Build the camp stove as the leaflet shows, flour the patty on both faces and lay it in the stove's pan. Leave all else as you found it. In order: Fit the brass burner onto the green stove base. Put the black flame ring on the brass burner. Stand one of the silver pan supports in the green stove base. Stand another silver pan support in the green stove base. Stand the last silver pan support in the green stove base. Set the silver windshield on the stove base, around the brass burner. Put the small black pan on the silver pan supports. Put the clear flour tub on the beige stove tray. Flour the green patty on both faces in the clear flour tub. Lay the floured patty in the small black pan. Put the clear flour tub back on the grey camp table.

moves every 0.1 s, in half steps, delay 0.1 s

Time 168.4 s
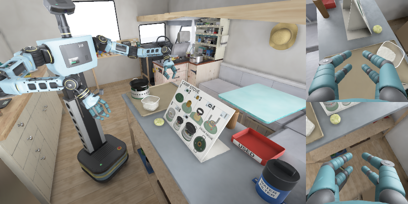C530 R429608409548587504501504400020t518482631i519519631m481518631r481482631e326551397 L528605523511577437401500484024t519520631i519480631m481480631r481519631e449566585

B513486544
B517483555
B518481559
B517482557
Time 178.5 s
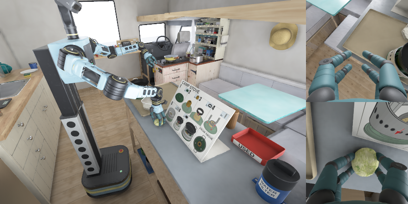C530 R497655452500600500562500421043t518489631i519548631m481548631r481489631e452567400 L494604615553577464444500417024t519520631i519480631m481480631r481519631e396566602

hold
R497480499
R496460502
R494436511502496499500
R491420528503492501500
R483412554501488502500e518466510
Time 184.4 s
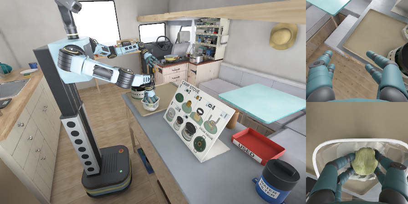C530 R484652501500600500587501450041t518489631i519547631m481547631r481489632e456570435 L494604616553577464444500417077t519529631i519435631m481436631r481528631e396566602

L498498495
hold
hold
hold
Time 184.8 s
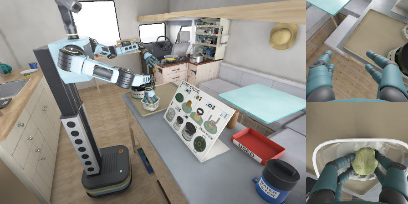C530 R484652501500600500587501450041t518489631i519547631m481547631r481489632e456570435 L494604615553577464444500417077t519529631i519435631m481435631r481528631e396566602

hold
R497486497 L496494486496500502500
R497470497499500498500 L494490476494500505500
R498444496 L492484462489502509500
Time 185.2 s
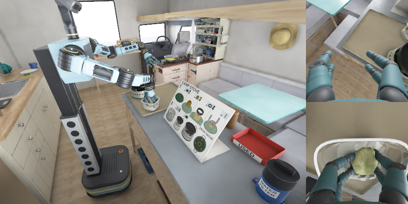C530 R484651501500600500587500450041t518489631i519547631m481547631r481489632e456569435 L494604614553577463444499417077t519529631i519435631m481435631r481528631e396566602

R498424496 L489480450485502511500
R498410496 L487478438482502513500
R497400499502500499500e519458483 L486476430479502516500
R496388500510496498500e519452465 L484474426477504517500
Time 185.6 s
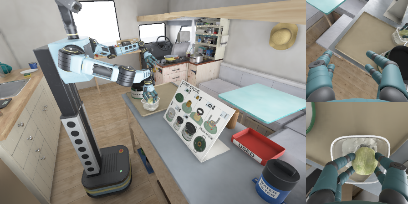C530 R484639501501600500587500450041t518489631i519547631m481547631r481489632e458565431 L493601606547576456443488418077t519529631i519435631m481435631r481528631e395566602

R494378501519494494500e516450449 L483474424475504518500
R492368501528490490500e512454433 L483474424475504518500
R490364502534488487500e506458431 L484472421475504518500
R488362503538488487500e501462429 L483472424475502518500
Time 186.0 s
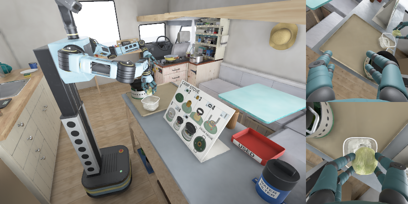C530 R483618502505599512588501453041t518489631i519547631m481547631r481489632e461557423 L490597594539574445444471422077t519529631i519435631m481435631r481528631e396566601

R489364505540488486500e496466434 L483472424477502517500
R489376505542486486500e491472432 L483474424477502517500
R489392505541486484500 L483476424475504518500
R489414505543486483500 L485474423475504518500
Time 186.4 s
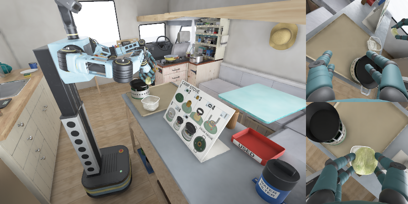C530 R482596504512593534592503461041t518489631i519547631m481547631r481489632e461551411 L488593581531570435447456428077t519529631i519435631m481435631r481528631e397568601

R489432505543486483500 L485474423475504518500
R488456503544486485500 L486474425477502517500
R489474505544486485500 L483474424475504518500
R491488504545486484500 L483474424475504518500
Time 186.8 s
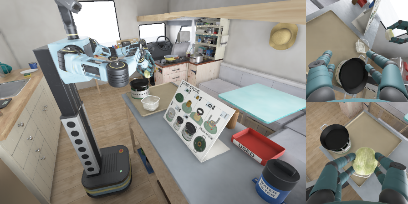C530 R480585505517580557595503469041t518489631i519547631m481547631r481489632e457551400 L485589568523563425451441436077t519529631i519435631m481435631r481528631e398570599

R489496505545486484500 L483474424475502518500
R489500505545486482500 L485476423475502518500
R489502505543486483500 L483476424477502517500
R490502507543486483500 L484476426477504517500
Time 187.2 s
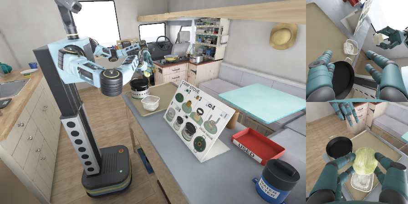C530 R479584507518561577597500477041t518489631i519547631m481547631r481489632e451557392 L483584556515553417458428446077t519529631i519435631m481435631r481528631e399572597

R490502507544486485500 L484474426474504516500
R490502507545486484500e472522477 L484474426475502518500
R488504508545486484500e477520484 L483476424475502518500
R490504507543488483500e477534493 L483476424475502518500
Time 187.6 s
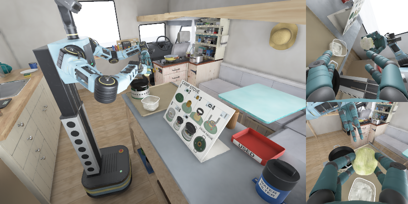C530 R477584509515539591599495486041t518489631i519547631m481547631r481489632e446562386 L480580543509543410465417457077t519529631i519435631m481435631r481528631e401575594

R491504509543488483500 L483476424476504515500e510518482
R493502510543488483500 L485478428478504514500
R492502510545488482500 L489484431482502513500
R491500509546488481500 L492494438487500510500
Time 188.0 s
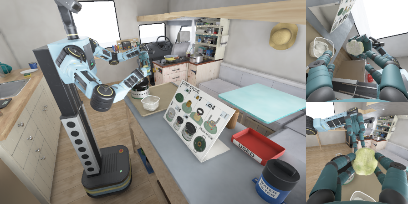C530 R476585511510515598599489492041t518489631i519547631m481547631r481489632e440572386 L478576531504531405472409469077t519529631i519435631m481435631r481528631e402578591

R493502508546488481500 L493500446492500506500
R493502508545488482500 L495506454
R493502508543490483500 L497508460
R493502508535492486500 L500508461
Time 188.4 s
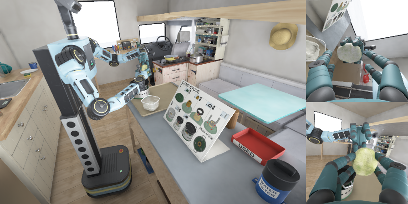C530 R475585513502489599598481496041t518489631i519547631m481547631r481489632e427592396 L477576522503527404476407473077t519529631i519435631m481435631r481528631e403581588

R494502505528494490500 L501508462
R495500502 L500508465
R496498500509498496500 L497508469
L497504479
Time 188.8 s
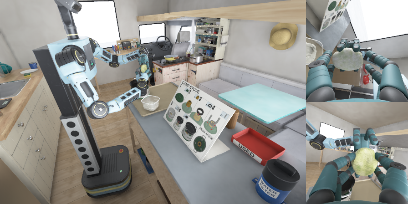C530 R474585513498474597597476496041t518489631i519547631m481547631r481489632e421599406 L477578516502527404476407474077t519529631i519435631m481435631r481528631e404583586

hold
R498500501500500500500
R498500501
hold
R497498499
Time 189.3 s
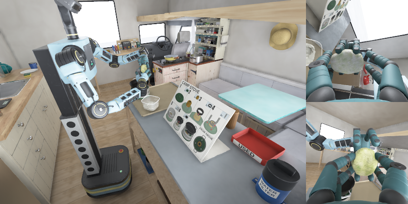C530 R474585514498473596597476496041t518489631i519547631m481547631r481489632e421600407 L477578514503527404476407473077t519529631i519435631m481435631r481528631e404583585

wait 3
L497500499
hold
L498500501
hold
hold
L497500499
hold
hold
Lt500483500i500503500m500504500r500491501
Lt500482500i500504500m500505501r500492502
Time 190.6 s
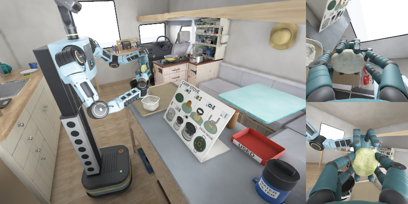C530 R474585514498473596597476496041t518489631i519547631m481547631r481489632e421600407 L477579514503527404476407473077t519529631i519435631m481435631r481528631e404583585

Lt500483499i500504500m500505500r500491501
Lt500492499i500506500m500506500r500490500
Li500506501m500506501r500488499
Li500507501m500507501
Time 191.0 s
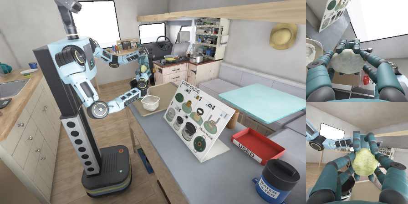C530 R474585514498473596597476496041t518489631i519547631m481547631r481489632e421600407 L477579514503527404476407473056t519512631i519439631m481440631r481519632e404583585

Li500507500m500508500
Li500507500m500507500
Li500507500m500507500
Li500508500m500508500
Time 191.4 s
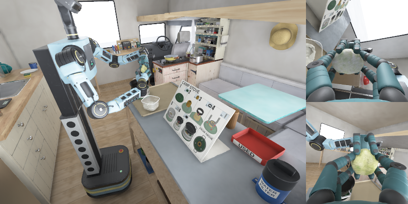C530 R474585514498473596597476496041t518489631i519547631m481547631r481489632e421600407 L477579514503527404476407473049t519511631i519446631m481446631r481512632e404583585

Li500508500m500508500
hold
hold
hold
hold
hold
hold
hold
hold
hold
hold
hold
hold
hold
Li500505500m500505500r500497499
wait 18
Rt500485500i500507500m500506501r500492499
Rt500484500
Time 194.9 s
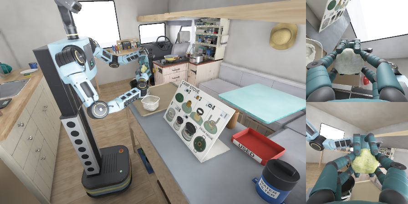C530 R474585514498473596597476496042t518489631i519547631m481547631r481489632e421600407 L477579514503527404476407474043t519511631i519452631m481451631r481511632e404583585

Rr500491500
Ri500506500m500506500r500489500
Ri500505500m500506500r500491500
Rt500499500i500505500m500506500
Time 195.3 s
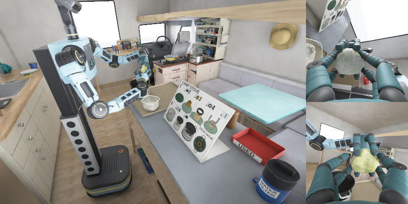C530 R474585514498473596597476496065t518474631i519555632m481554632r481478631e421600407 L477579514503527404476407473041t519510631i519453631m481453631r481510632e404583585

Ri500505500m500506500
Ri500505500m500506499
Ri500505500
hold
hold
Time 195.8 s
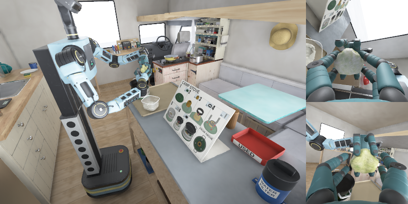C530 R474585514498473596597476496074t518473631i519563631m481563631r481473631e421600407 L477579514503527404476407473041t519510631i519453631m481453631r481510632e404583585

R499502487
R497506475
R498510457
R500514445 L497500497
R499516435497504503500e479488454 L499508494508502499500
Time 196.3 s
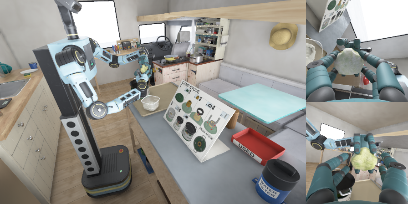C530 R474586510498473596597476496074t518473631i519563631m481563631r481473631e419600405 L477579514503527404476407474041t519510631i519453631m481453631r481510632e404583585

R501516429494508505500 L500520491516504497500
R499518426489514509500 L503536488527506497500
R499518426488518512500 L505548482535506495500
R498518426486520513500 L506556480541508495500
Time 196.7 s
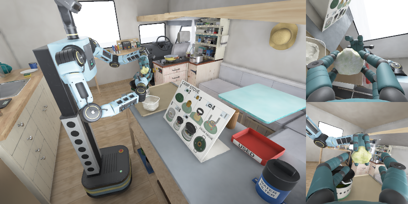C530 R475589499503477597597478492074t518473631i519563631m481563631r481473631e415597396 L478582513501534406474409467041t519510631i519454631m481453631r481510632e405582585

R498518426484520514500 L506558480544508496500
R498518426484520514500 L507560481546508495500
R498518428484520514500e451468450 L509560481546508495500
R498518428484522514500 L508562479546508495500
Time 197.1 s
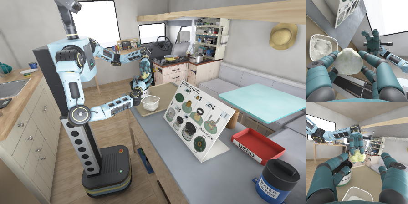C530 R475592486516486598597485482074t518473631i519563631m481563631r481473631e407592385 L479592510498555417470420448040t519510631i519454631m481453631r481510632e411579584

R498518428484522514500 L506562480546508495500
R498518428484522514500 L506562480546508495500
R497518429486520513500 L506562480547508492500
R499518430486520513500e453466469 L506560480547510492500
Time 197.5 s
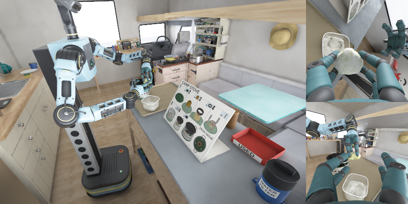C530 R475596474529497596595491471074t518473631i519563631m481563631r481473631e398585376 L481604507496575434465437431040t519510631i519454631m481453631r481510632e417577580

R499518430484520514500 L506560480545510493500
R499518430484522514500 L506562480546508495500
R499518430484522514500 L506562480546508495500
R497518431484522514500 L508562479545508493500
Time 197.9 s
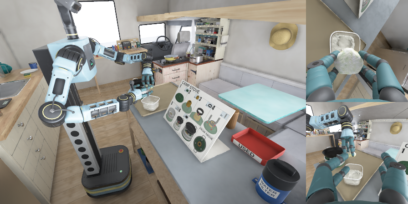C530 R476599462540508591592496461074t518473631i519563631m481563631r481473631e391578371 L482615503496590456458458419040t519510631i519454631m481453631r481510632e423575573

R498518433484520514500 L506562480545508493500
R499514439486518513500 L506560480545508493500
R499512448490516511500e474472490 L504558480543508494500
R499510459491514509500e475480494 L504548485535508495500
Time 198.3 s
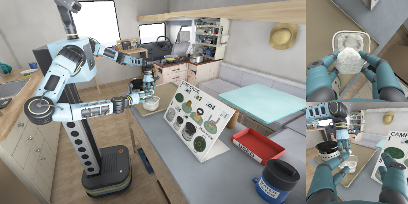C530 R476603450549520585587499450074t518473631i519563631m481563631r481473631e385570366 L484626500497598481453482413040t519510631i519454631m481453631r481510632e429573563

R497508469492512506500e481486497 L501536488526506495500
R498504481e492488497 L499520494516504497500
L499508498
L499502503504500498500
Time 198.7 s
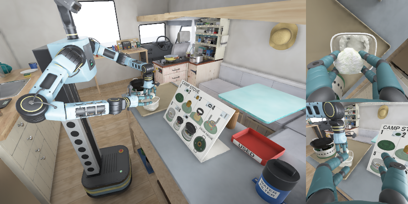C530 R476604444554526580583500444074t518473631i519563631m481563631r481473631e382567365 L484633498499600498450498414040t519510631i519454631m481453631r481510632e432573554

hold
hold
hold
hold
hold
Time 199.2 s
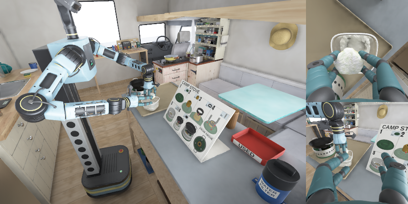C530 R476604443554526580583500444074t518473631i519563631m481563631r481473631e382567365 L485634498500600500450500414040t519510631i519454631m481454631r481510632e432572554

hold
R495498504
L497496503
hold
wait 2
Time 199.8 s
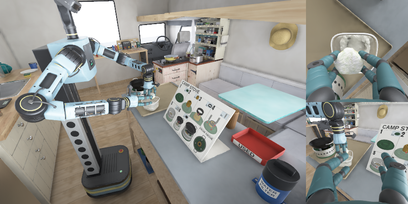C530 R476604444554526580583500444074t518473631i519563631m481563631r481473631e382567365 L485633498500600500450500414040t519510631i519454631m481454631r481510632e432572554

L498518501
L497540499500498500500
L497560499
L496568502
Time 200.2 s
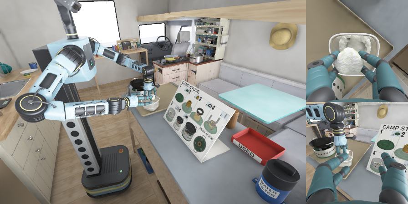C530 R476604444554526580583500444074t518473631i519563631m481563631r481473631e382567365 L485637498500600500450500413040t519510631i519454631m481454631r481510632e431573553

L496568502499500498500
L496560502
L496546502e497508488
L499532503
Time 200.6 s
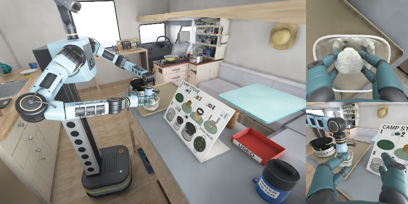C530 R476604444554526580583500444074t518473631i519563631m481563631r481473631e382567365 L484648498500600500450500413040t519510631i519454631m481454631r481510632e430577550

L498522501500494500500
L500516500500490500500
L498510501500496500500
L496504502499506498500
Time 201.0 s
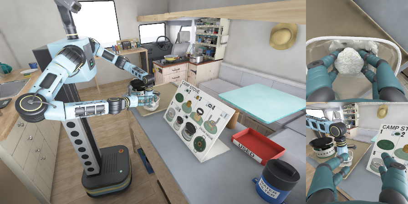C530 R476604444554526580583500444074t518473631i519563631m481563631r481473631e382567365 L485653498500600500453500412040t519510631i519454631m481454631r481510631e430578548

L495500504499514498500
L495500504500514500500
L496500502500506500500
L498500501500496500500m500503500
